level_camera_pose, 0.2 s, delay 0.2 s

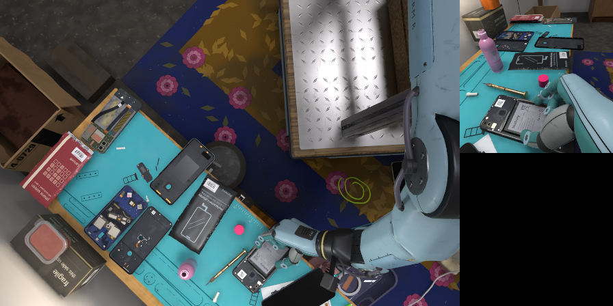R 77 870 -128, -45 75 -48, -72 1 69, 29, tips 15 16 124, 15 77 125, 6 43 74, -10 40 66, -21 39 60. Camera 892, -2 99 12, 100 2 0
R519718218455575452428501569029t500500500i500500500m500500500r500500500l500500500

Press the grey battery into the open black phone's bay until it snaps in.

R520717218454573450427501568030t500501500i500501500
